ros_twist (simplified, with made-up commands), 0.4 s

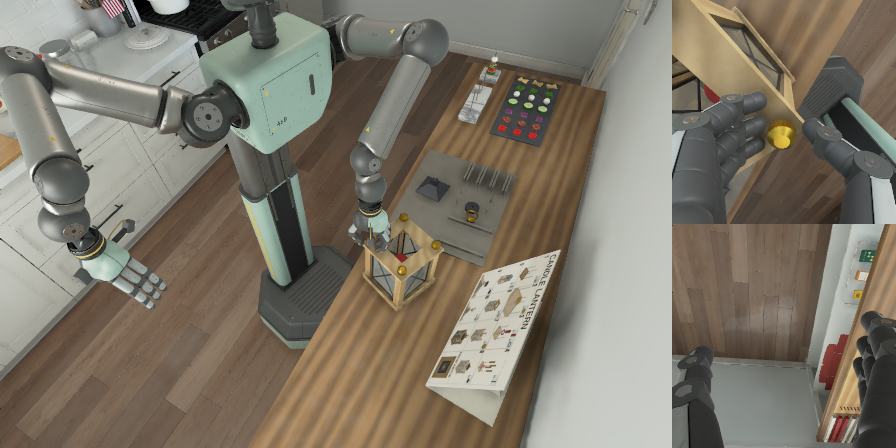R 201 -594 423, 1 0 -100, 91 41 1, 126, tips 0 -75 145, 23 74 147, 0 74 147, -23 74 147. L 434 -46 219, 1 0 -100, -80 -60 0, 32, tips 0 26 145, 23 -24 146, 0 -24 147, -23 -24 146. Base. Camera 864 -557 1188, -45 40 -80, 72 69 -6

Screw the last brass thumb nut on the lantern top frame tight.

right_twist: {linear: {x: 0.000, y: 0.000, z: 0.000}, angular: {x: 0.00, y: 0.00, z: 0.00}}
right_gripper: {position: 0.126}
right_thumb: {thumb_x: 0.000, thumb_y: 0.000, thumb_z: 0.000}
right_index: {index_x: 0.000, index_y: 0.000, index_z: 0.000}
right_middle: {middle_x: 0.000, middle_y: 0.000, middle_z: 0.000}
right_ring: {ring_x: 0.000, ring_y: 0.000, ring_z: 0.000}
left_twist: {linear: {x: 0.009, y: 0.011, z: 0.001}, angular: {x: 0.00, y: 0.01, z: 1.46}}
left_gripper: {position: 0.016}
left_thumb: {thumb_x: 0.000, thumb_y: -0.015, thumb_z: 0.000}
left_index: {index_x: 0.000, index_y: 0.013, index_z: 0.000}
left_middle: {middle_x: 0.000, middle_y: 0.018, middle_z: -0.002}
left_ring: {ring_x: 0.000, ring_y: 0.012, ring_z: 0.000}
cmd_vel: {linear: {x: 0.000, y: 0.000}, angular: {z: 0.000}}
